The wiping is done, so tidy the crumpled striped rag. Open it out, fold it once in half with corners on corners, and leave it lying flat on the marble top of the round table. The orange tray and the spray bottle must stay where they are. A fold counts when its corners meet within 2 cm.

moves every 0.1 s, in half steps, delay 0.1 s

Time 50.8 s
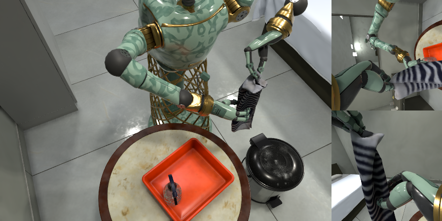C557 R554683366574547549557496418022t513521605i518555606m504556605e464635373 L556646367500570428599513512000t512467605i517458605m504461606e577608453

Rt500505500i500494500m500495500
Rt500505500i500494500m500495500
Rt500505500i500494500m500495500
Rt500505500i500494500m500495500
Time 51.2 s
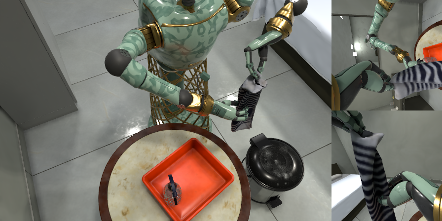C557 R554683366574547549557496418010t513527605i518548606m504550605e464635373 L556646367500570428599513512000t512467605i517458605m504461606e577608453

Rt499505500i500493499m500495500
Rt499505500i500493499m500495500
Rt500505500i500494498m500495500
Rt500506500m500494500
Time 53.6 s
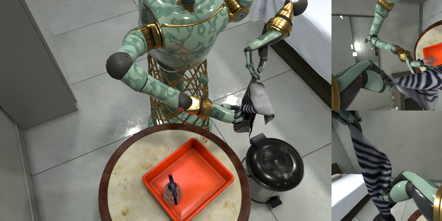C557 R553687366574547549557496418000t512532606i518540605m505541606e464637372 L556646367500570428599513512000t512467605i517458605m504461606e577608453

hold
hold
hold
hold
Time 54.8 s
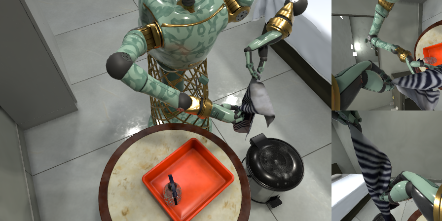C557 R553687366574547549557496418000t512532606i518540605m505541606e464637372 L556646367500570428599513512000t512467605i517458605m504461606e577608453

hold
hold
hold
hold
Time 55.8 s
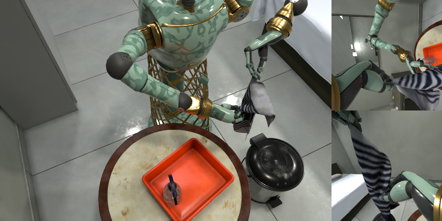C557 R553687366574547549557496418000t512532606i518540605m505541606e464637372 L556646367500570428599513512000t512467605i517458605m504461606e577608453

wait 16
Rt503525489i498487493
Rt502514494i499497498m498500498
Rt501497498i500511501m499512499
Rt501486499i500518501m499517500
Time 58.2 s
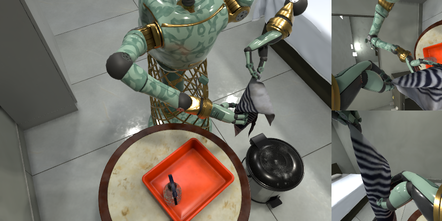C557 R553687366574547549557496418029t512518605i518560606m504560605e464637372 L556646367500570428599513512000t513467605i517458605m504461606e577608453

hold
hold
R494496500t500496500i500504500m500504500
R477488489t500494500i500506500m500506500
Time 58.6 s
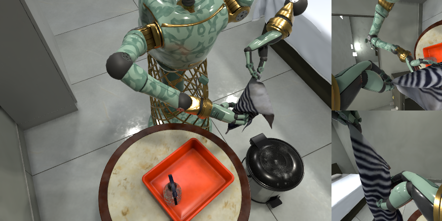C557 R553687366574547549557496418030t513518605i518561606m504561605e464637372 L556646367500570428599513512000t513467605i517458605m504461606e577608453

R459486477e439532503
R448502468500502500500e452522506
R444522467500506500500e469508508
R446538477499508502500e469520506
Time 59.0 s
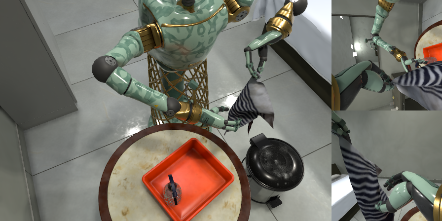C557 R544686359575546548555496417041t512512605i518567606m504567606e454642373 L556646367500570428599513512000t513467605i517458605m504461606e577608453

R451550486499512502500e460544504
R458558496499516502500e460560504
R462562506499516502500
R468558510499516502500
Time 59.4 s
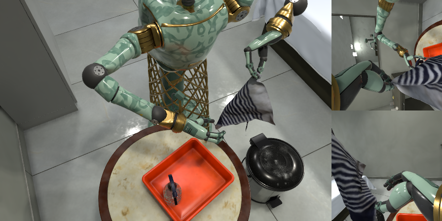C557 R533698356579548539547496412042t512512605i518567606m504567606e445650375 L556646367500570428599513512000t513467605i517458605m504461606e577608453

R475552508499516502500
R481542507497514503500
R485528506497512503500
R493514504499508502500
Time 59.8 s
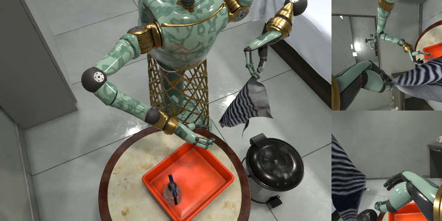C557 R527709356582549529536495407042t512512605i518567606m504567606e443655375 L556646367500570428599513512000t513467605i517458605m504461606e577608453

hold
R501498504
hold
hold
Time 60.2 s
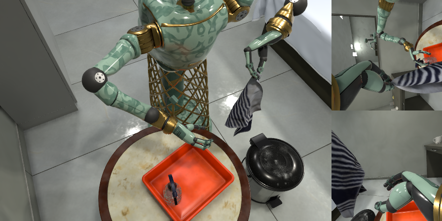C557 R527710356582550527534495406042t512512605i518567606m504567606e443655375 L556646367500570428599513512000t513467605i517458605m504461606e577608453

hold
hold
hold
hold
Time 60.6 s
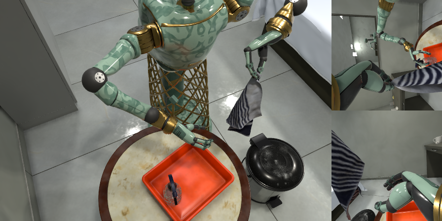C557 R527710356582550527534495406042t512512605i518567606m504567606e443655375 L556646367500570428599513512000t513467605i517458605m504461606e577608453

hold
hold
hold
hold
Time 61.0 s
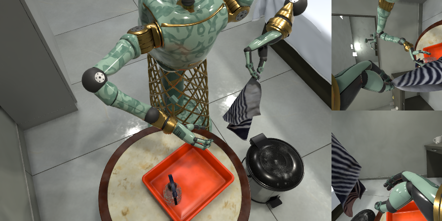C557 R527710356582550527534495406042t512512605i518567606m504567606e443655375 L556646367500570428599513512000t513467605i517458605m504461606e577608453

hold
hold
hold
hold
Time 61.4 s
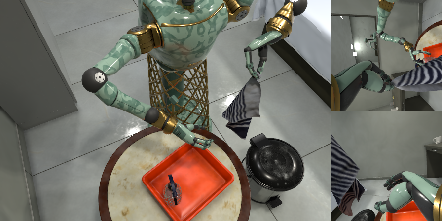C557 R527710356582550527534495406042t512512605i518567606m504567606e443655375 L556646367500570428599513512000t513467605i517458605m504461606e577608453

hold
hold
hold
hold
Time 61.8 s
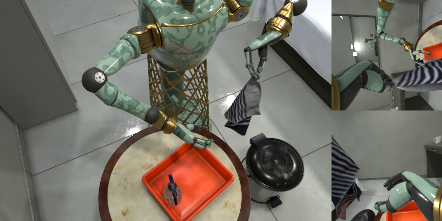C557 R527710356582550527534495406042t512512605i518567606m504567606e443655375 L556646367500570428599513512000t513467605i517458605m504461606e577608453

hold
hold
hold
hold
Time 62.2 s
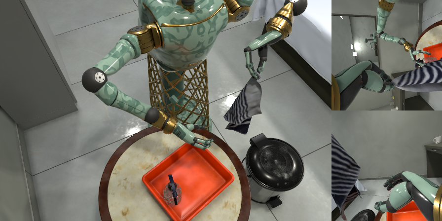C557 R527710356582550527534495406042t512512605i518567606m504567606e443655375 L556646367500570428599513512000t513467605i517458605m504461606e577608453

hold
hold
hold
hold
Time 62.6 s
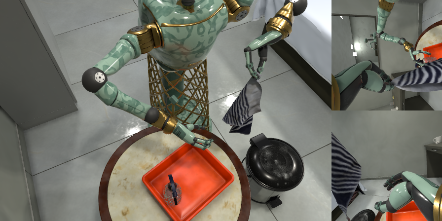C557 R527710356582550527534495406042t512512605i518567606m504567606e443655375 L556646367500570428599513512000t513467605i517458605m504461606e577608453

hold
hold
hold
hold
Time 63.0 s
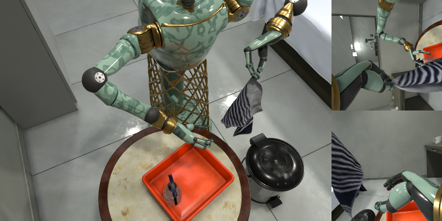C557 R527710356582550527534495406042t512512605i518567606m504567606e443655375 L556646367500570428599513512000t513467605i517458605m504461606e577608453

hold
hold
hold
hold
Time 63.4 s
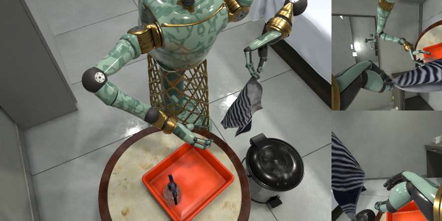C557 R527710356582550527534495406042t512512605i518567606m504567606e443655375 L556646367500570428599513512000t513467605i517458605m504461606e577608453

hold
hold
hold
hold
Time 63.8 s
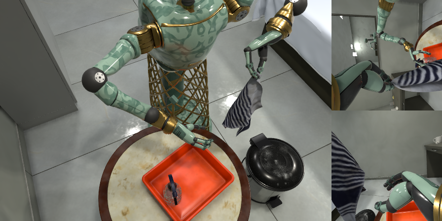C557 R527710356582550527534495406042t512512605i518567606m504567606e443655375 L556646367500570428599513512000t513467605i517458605m504461606e577608453

hold
hold
hold
hold
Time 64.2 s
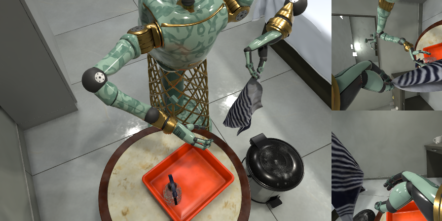C557 R527710356582550527534495406042t512512605i518567606m504567606e443655375 L556646367500570428599513512000t513467605i517458605m504461606e577608453

hold
hold
hold
hold
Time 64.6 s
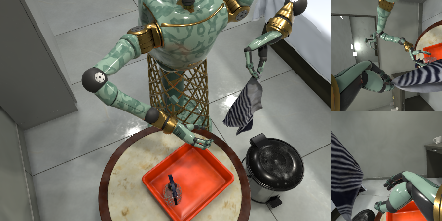C557 R527710356582550527534495406042t512512605i518567606m504567606e443655375 L556646367500570428599513512000t513467605i517458605m504461606e577608453

hold
hold
hold
hold
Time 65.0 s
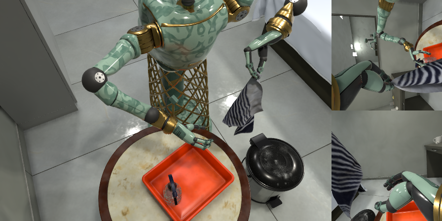C557 R527710356582550527534495406042t512512605i518567606m504567606e443655375 L556646367500570428599513512000t513467605i517458605m504461606e577608453

hold
hold
hold
hold
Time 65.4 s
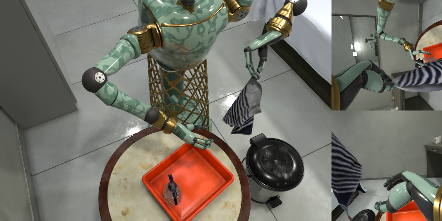C557 R527710356582550527534495406042t512512605i518567606m504567606e443655375 L556646367500570428599513512000t513467605i517458605m504461606e577608453

hold
hold
hold
hold
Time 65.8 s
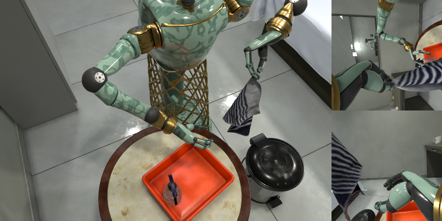C557 R527710356582550527534495406042t512512605i518567606m504567606e443655375 L556646367500570428599513512000t513467605i517458605m504461606e577608453

hold
hold
hold
hold
